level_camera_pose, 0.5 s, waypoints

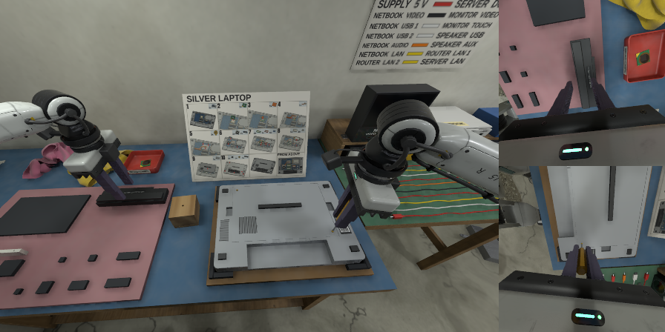R 222 402 223, 0 100 0, 16 0 99, 17. L -377 433 339, 0 100 0, -6 0 100, 46. Base. Head 0 45. Camera 1335, 0 71 71, 100 0 0
R555600306500600500516500599017 L406608335500600500494500600046 B500500500 E500500

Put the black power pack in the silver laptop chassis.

R555602306500600500518500598000 L406613335500600500494500600040
